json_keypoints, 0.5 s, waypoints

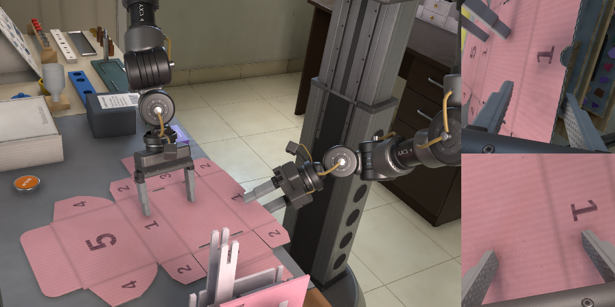R 477 -4 17, 4 34 -94, 99 -12 0, 96. L 322 99 10, 72 -43 -54, -57 7 -82, 56. Base. Camera 962 666 668, -59 -61 -53, -76 65 10
{"right": {"points": [472.4, -44.2, 130.2, 419.8, 3.4, 17.3, 534.9, -10.7, 17.3]}, "left": {"points": [235.0, 151.3, 75.0, 300.1, 102.0, -20.7, 343.3, 96.7, 41.3]}, "base": [0.0, 0.0, 0.000]}

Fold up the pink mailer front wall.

{"right": {"points": [472.0, -43.9, 124.5, 419.9, 3.9, 11.5, 534.9, -11.2, 11.6]}, "left": {"points": [244.9, 151.0, 118.3, 313.8, 101.2, 28.0, 349.3, 96.9, 78.9]}, "base": [0.8, 0.0, 0.000]}
